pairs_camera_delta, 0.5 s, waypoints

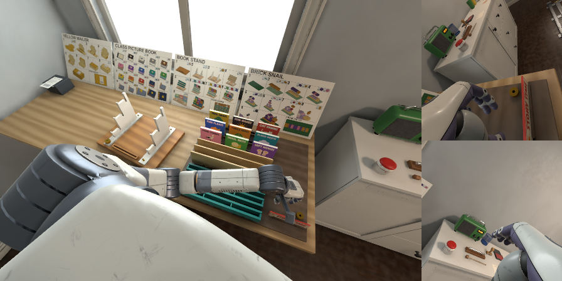R 594 190 323, 32 18 93, 50 -86 0, 96, tips 15 -12 123, 21 106 124, 4 106 125, -13 107 122, -28 104 102. L 276 226 644, 0 61 79, -98 15 -12, 38, tips 15 -20 124, 24 -73 126, 6 -73 125, -10 -40 66, -21 -39 60. Base. Head 37 52. Camera 749, 0 -61 -79

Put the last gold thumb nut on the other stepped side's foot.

R: position x=+0 y=+0 z=+0 rotation rx=+0.0 ry=+0.0 rz=-0.1 thumb thumb_x=+0 thumb_y=+0 thumb_z=+0 index index_x=+0 index_y=+0 index_z=+0 middle middle_x=+0 middle_y=+0 middle_z=+0 ring ring_x=+0 ring_y=+0 ring_z=+0 little little_x=+0 little_y=+0 little_z=+0 | L: position x=+80 y=+43 z=+3 rotation rx=+0.0 ry=+9.8 rz=+12.4 grip=+1 thumb thumb_x=+0 thumb_y=+0 thumb_z=+0 middle middle_x=+0 middle_y=+0 middle_z=+0 ring ring_x=+0 ring_y=+0 ring_z=+0 little little_x=+1 little_y=-1 little_z=+0 | base forward=+0 left=+0 turn_left=+0.0
